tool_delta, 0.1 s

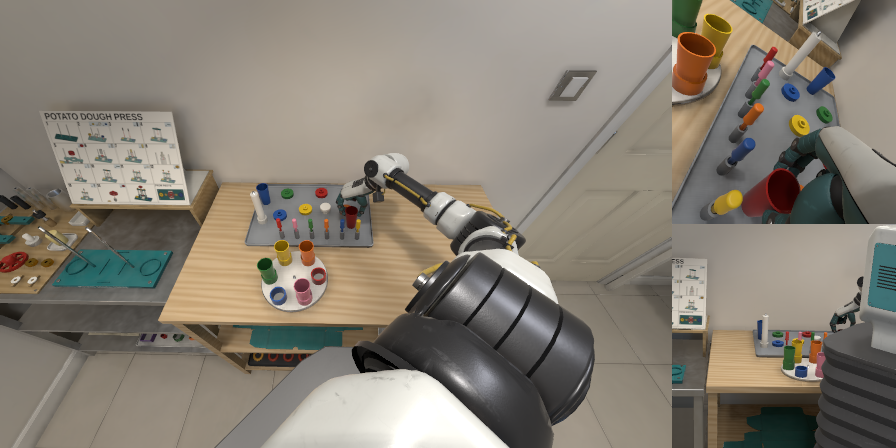R 51 628 583, 0 100 0, -96 0 28, 35, tips 15 21 124, 24 71 126, 6 71 125, -10 40 63, -21 39 56. Base. Head -44 50. Camera 710, 0 77 64, 100 0 0

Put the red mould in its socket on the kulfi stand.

R500500473500500500485t501512497i499492498m500494498r500500497l501500498 B500500500
